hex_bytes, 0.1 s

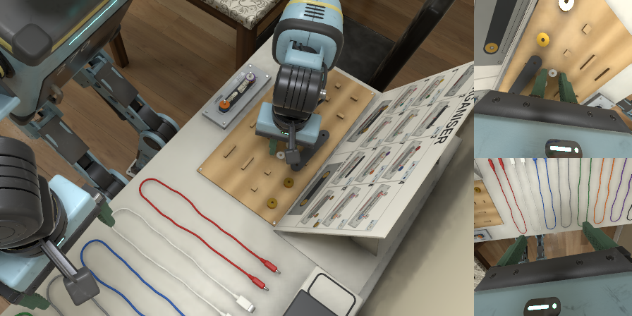R -189 541 141, 1 100 1, -53 1 -85, 110. L 109 785 426, -1 100 -1, -97 -1 26, 24. Base. Camera 813, 2 89 46, 100 -2 0

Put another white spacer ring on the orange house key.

8008008008008008000008007FE827800800800C7C800800800
